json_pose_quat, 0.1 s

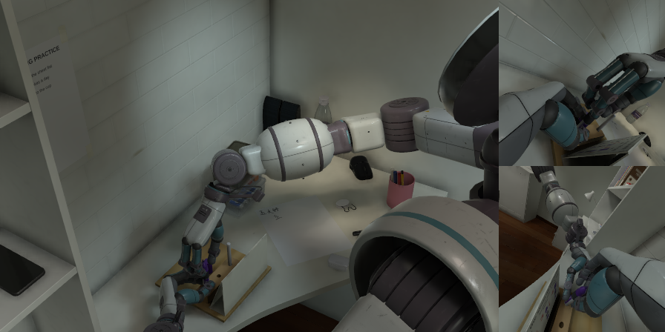R 642 143 127, 0 3 -100, -14 99 3, 24, tips 21 36 153, 34 80 154, 9 81 154. L 642 150 66, 6 -95 -32, -100 -6 -1, 10, tips 21 -42 152, 33 -72 155, 9 -73 155. Base. Camera -236 706 1177, 63 -51 -59, -65 -76 -3
{"right": {"position": [0.642, 0.143, 0.127], "rotation": [0.000, 0.072, -0.997, -0.016], "gripper": 0.024, "thumb": [0.021, 0.036, 0.153], "index": [0.034, 0.080, 0.154], "middle": [0.009, 0.081, 0.154]}, "left": {"position": [0.642, 0.150, 0.066], "rotation": [0.396, 0.588, -0.561, 0.428], "gripper": 0.010, "thumb": [0.021, -0.042, 0.152], "index": [0.033, -0.072, 0.155], "middle": [0.009, -0.073, 0.155]}, "base": [0.000, 0.000, 0.000]}

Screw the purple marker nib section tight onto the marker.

{"right": {"position": [0.643, 0.143, 0.128], "rotation": [0.007, 0.240, -0.971, -0.018], "thumb": [0.021, 0.035, 0.153], "middle": [0.009, 0.080, 0.154]}, "left": {"position": [0.642, 0.151, 0.065], "rotation": [0.396, 0.587, -0.561, 0.428], "gripper": 0.000, "thumb": [0.023, -0.057, 0.148], "index": [0.032, -0.064, 0.151], "middle": [0.008, -0.064, 0.151]}}
